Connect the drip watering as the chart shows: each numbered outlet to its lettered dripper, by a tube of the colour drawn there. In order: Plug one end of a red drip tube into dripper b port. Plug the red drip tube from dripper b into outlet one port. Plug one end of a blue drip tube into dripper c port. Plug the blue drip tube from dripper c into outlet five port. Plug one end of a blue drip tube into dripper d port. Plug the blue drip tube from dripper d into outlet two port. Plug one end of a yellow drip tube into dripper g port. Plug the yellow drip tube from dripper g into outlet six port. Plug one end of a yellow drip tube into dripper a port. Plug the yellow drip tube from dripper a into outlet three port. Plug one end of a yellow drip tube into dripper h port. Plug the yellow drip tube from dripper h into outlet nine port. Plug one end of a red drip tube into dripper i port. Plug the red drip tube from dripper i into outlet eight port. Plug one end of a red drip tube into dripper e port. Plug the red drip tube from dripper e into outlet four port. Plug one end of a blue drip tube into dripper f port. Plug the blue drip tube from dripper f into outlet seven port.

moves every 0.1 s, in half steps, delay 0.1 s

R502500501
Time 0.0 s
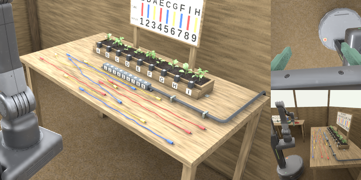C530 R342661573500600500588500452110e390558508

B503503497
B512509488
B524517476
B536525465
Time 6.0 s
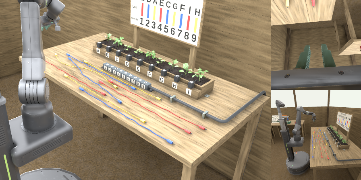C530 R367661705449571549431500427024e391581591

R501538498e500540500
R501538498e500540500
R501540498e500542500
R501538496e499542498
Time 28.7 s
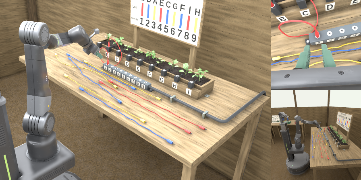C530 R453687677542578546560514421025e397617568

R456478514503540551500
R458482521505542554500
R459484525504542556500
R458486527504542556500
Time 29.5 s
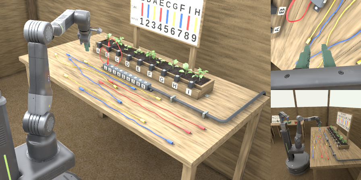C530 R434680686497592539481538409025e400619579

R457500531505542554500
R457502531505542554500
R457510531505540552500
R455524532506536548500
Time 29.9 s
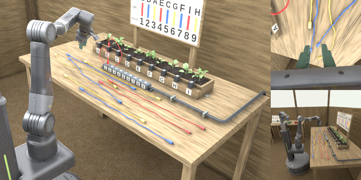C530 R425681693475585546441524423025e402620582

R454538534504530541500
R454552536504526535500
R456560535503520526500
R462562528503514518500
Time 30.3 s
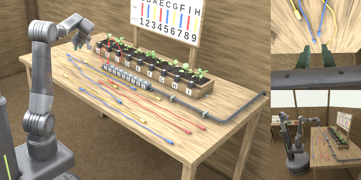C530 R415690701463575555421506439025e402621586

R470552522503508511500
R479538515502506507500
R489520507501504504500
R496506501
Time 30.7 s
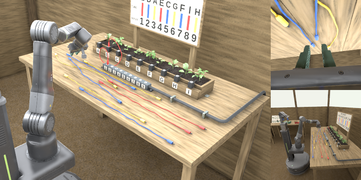C530 R410701706461571558417500444025e402623591

hold
hold
hold
R496504505
R490510514
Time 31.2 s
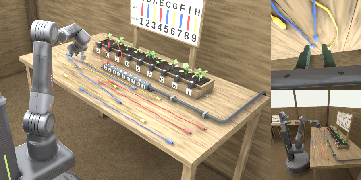C530 R409701706460571559417500444025e402623591

R482518526
R478524533
R475530536
R475532536
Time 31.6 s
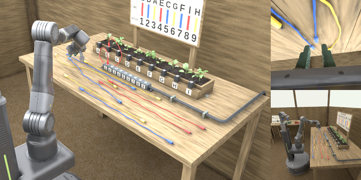C530 R405707713460571558417500444025e402626598

R481530528
R488524517
R493516508
R497508503
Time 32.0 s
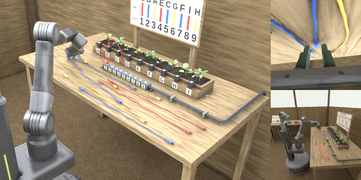C530 R402712718460571558417500444025e401628603

R498504499
hold
hold
R501498498500502500476
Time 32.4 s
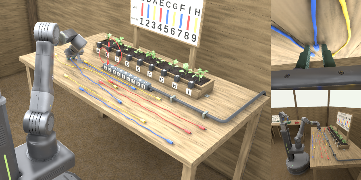C530 R401713719460571558417500444025e401629604

hold
hold
hold
hold
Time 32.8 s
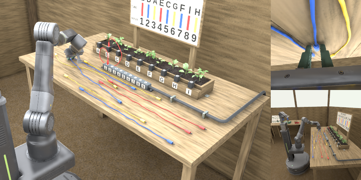C530 R401713719461571559417500445011e401628604

hold
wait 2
R503488497501498498500
R507476496500494494500
R516462494500490487500
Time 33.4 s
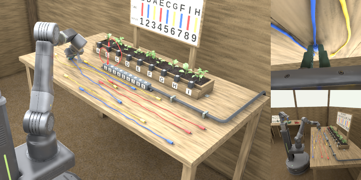C530 R402710718461572557418502442011e401628603

R526450495499486481500
R540434493498478472500
R550424492496470463500
R561418491495464455500
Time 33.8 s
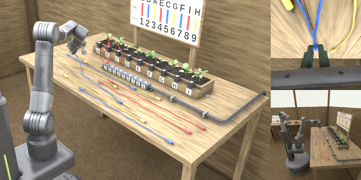C530 R411696717469581550433518428011e401627601

R569418492495460448500
R576418491496458444500
R580420493496456444500
R586428492494456444500
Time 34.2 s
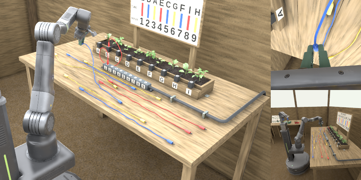C530 R425681716487590541464534413011e402629604

R590440494494456444500
R594452493496456444500
R600464494496456443500
R606476494494456442500
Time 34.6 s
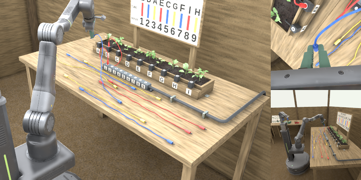C530 R446671715512592538509537407011e405631608

R608484495494456442500
R610488495496456444500
R606490494497458447500
R593502495496462451500
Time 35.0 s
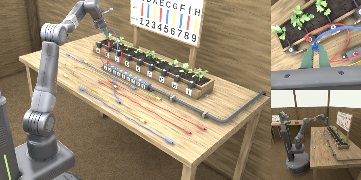C530 R471668715537582543554519418011e409631607

R578518496497466455500
R557536496498474464500
R537550494500480473500
R517558493501486484500
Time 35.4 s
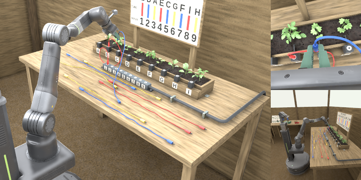C530 R481675714547574549569503428011e411630604

R504556493500492492500
R500542494499496496500
R497528497
R497514497
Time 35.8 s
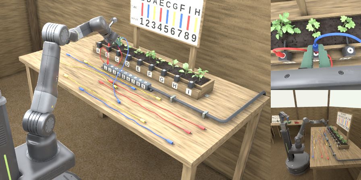C530 R482685714548572550572500431011e411630604

hold
hold
hold
hold
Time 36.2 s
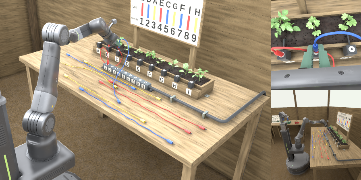C530 R482685713548572550572500431011e411630604

R501498498
hold
hold
hold
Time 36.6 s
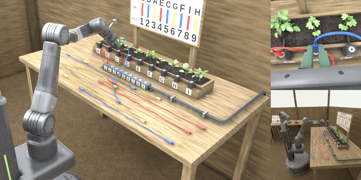C530 R482685714548572550572500431011e411630604

hold
hold
hold
hold
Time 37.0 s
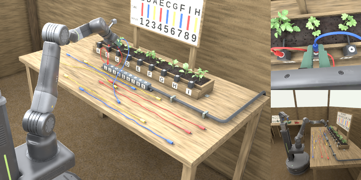C530 R482685714548572550572500431011e411630604

hold
hold
R490502493
R482504490
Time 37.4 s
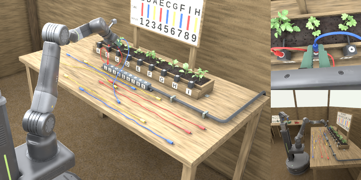C530 R481686713548572550572500431011e411629603

R483508493
R491512495
R497510497
R501504498
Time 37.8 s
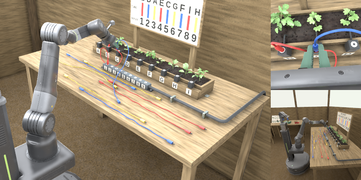C530 R479688712548572550572500431011e410629602

R506500502
R511500503
R511500503
R510498503
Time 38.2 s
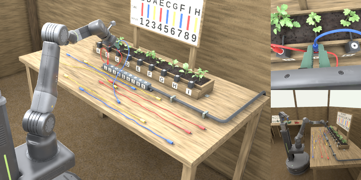C530 R481688713548572550572500431011e411630604

R506500500
R502504499
R499510498
R499514498
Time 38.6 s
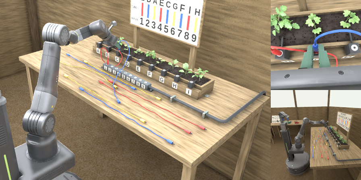C530 R482689714548571551572500431011e411630604

R499518498500500500500
R501520498
R501524498
R501526498
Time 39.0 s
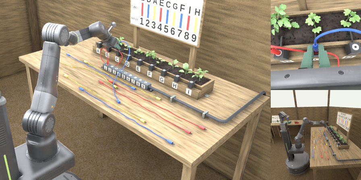C530 R481691714549570552572500431011e411630604

R501524498
hold
R501508498
R501498498
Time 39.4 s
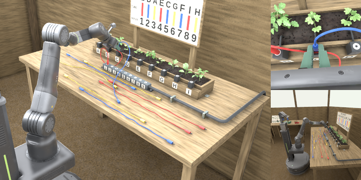C530 R481691714549570552572500431011e411630604

R501496498
hold
hold
R501496498501500498513
hold
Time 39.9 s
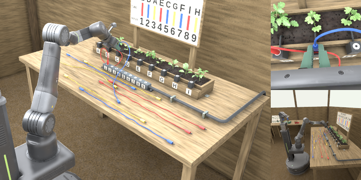C530 R481691714548572550572500431011e411630605

hold
hold
hold
hold
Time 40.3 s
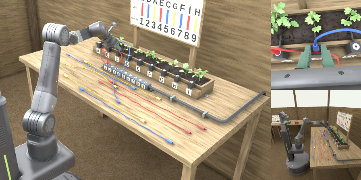C530 R482691714549571550572500431024e411630604

R497496495
R494490492
R486480483499500502500
R476466474498498501500
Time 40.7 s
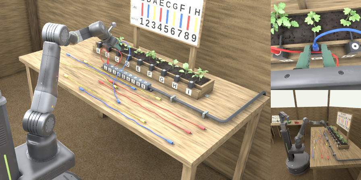C530 R481690713549571550572500431024e410629603

R468454461493496502500
R464450445487492502500
R467456428477486506500
R474464413467482507500
